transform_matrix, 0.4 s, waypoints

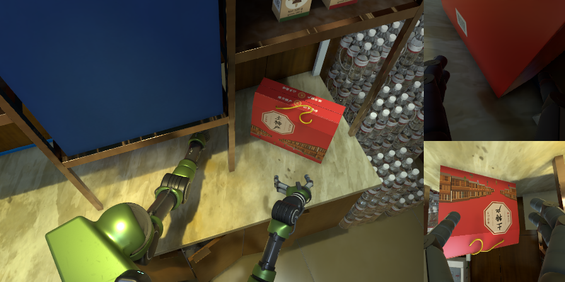R 698 233 208, 38 71 -60, -89 45 -2, 102, tips 0 -60 145, 12 59 147, -12 59 147. L 429 830 83, -60 65 -46, 69 72 11, 126, tips 0 75 145, 12 -74 147, -12 -74 147. Camera 171 -152 1571, 22 45 -86, 85 -52 -5
right matrix: -0.254 -0.891 0.375 0.698 -0.542 0.453 0.708 0.233 -0.801 -0.023 -0.598 0.208; gripper: 0.102; thumb: 0.000 -0.060 0.145; index: 0.012 0.059 0.147; middle: -0.012 0.059 0.147
left matrix: -0.400 0.689 -0.604 0.429 0.250 0.716 0.651 0.830 0.882 0.110 -0.459 0.083; gripper: 0.126; thumb: 0.000 0.075 0.145; index: 0.012 -0.074 0.147; middle: -0.012 -0.074 0.147

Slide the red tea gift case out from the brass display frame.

right matrix: -0.254 -0.891 0.375 0.698 -0.542 0.453 0.708 0.232 -0.801 -0.023 -0.598 0.209; index: 0.012 0.058 0.147; middle: -0.012 0.058 0.147
left matrix: -0.385 0.715 -0.584 0.398 0.237 0.688 0.686 0.816 0.892 0.126 -0.435 0.081
